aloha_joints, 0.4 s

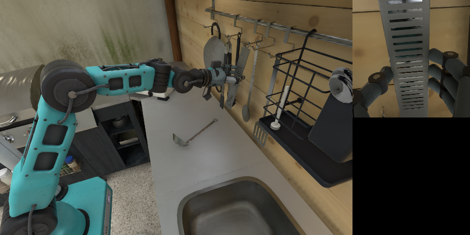R joints -21 36 80 13 -12 -83, 749 211 317, 96 14 -24, -14 99 1, 37, tips 0 -27 121, 19 24 123, 0 25 123, -19 25 123. Camera 435 -296 613, 10 77 -63, 96 -24 -15
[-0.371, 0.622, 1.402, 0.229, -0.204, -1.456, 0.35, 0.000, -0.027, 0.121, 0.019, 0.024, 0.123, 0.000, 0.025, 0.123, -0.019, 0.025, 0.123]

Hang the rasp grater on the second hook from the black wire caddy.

[-0.430, 0.603, 1.349, 0.351, -0.013, -1.428, 0.20, 0.000, -0.006, 0.115, 0.019, 0.013, 0.120, 0.000, 0.013, 0.121, -0.019, 0.013, 0.121]
